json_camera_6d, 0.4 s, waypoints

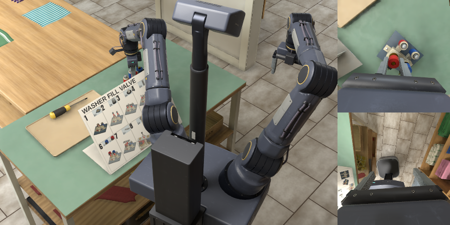R 452 -141 1630, 2 73 68, 86 33 -39, 110. L -172 -190 2106, 2 73 68, -16 -67 73, 31. Base. Camera 1383, -2 -73 -68
{"right": {"position": [0.452, -0.141, 1.630], "rotation": [0.510, -0.594, 0.623, 0.860, 0.332, -0.387], "gripper": 0.110}, "left": {"position": [-0.172, -0.190, 2.106], "rotation": [-0.987, 0.125, -0.099, -0.158, -0.668, 0.727], "gripper": 0.031}, "base": [0.000, 0.000, 0.000]}

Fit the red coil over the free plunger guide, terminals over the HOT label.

{"right": {"position": [0.451, -0.141, 1.630], "rotation": [0.509, -0.595, 0.622, 0.860, 0.333, -0.387], "gripper": 0.110}, "left": {"position": [-0.172, -0.184, 2.112], "rotation": [-0.987, 0.124, -0.100, -0.158, -0.669, 0.727], "gripper": 0.000}, "base": [0.000, 0.000, -0.001]}
